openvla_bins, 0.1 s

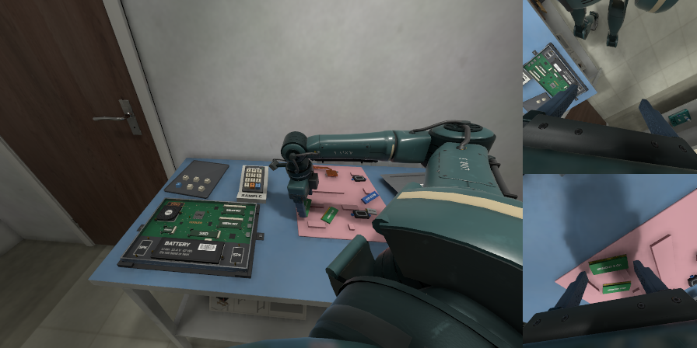R 140 89 586, 28 74 61, 37 -67 65, 82. L -304 23 54, 0 81 58, -77 37 -52, 110. Base. Head -40 36. Camera 451, 0 -81 -58

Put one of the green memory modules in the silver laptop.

128 130 129 128 128 128 189 128 128 128 128 128 128 255 128 128 128 128 128
